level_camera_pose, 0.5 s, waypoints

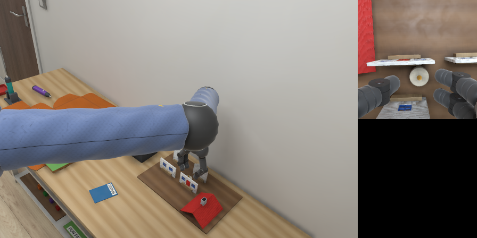R 142 944 933, -10 99 -9, -67 0 74, 48, tips 0 -36 177, 15 34 178, -15 35 178. Camera 1019, 6 58 81, 100 -10 0
R536736483490599491433500574048t500500500i500500500m500500500

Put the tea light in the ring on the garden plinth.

R535747483491599492433500574049
